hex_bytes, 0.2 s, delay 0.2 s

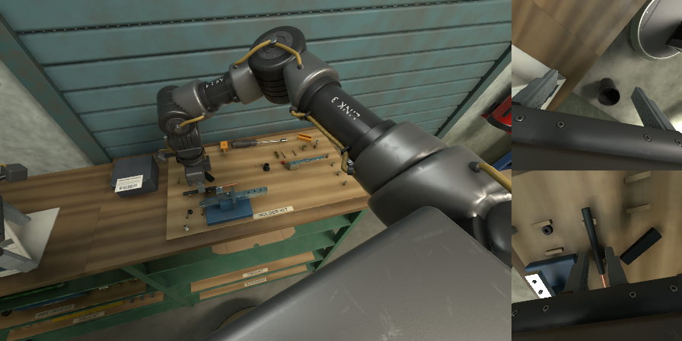R -176 544 397, -1 100 0, -24 0 97, 25. L -459 406 160, 0 100 0, 64 0 -77, 110. Base. Head -27 50. Camera 597, 0 77 64, 100 0 0

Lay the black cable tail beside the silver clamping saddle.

806803820800800800C54800800800800800800000800800800800800
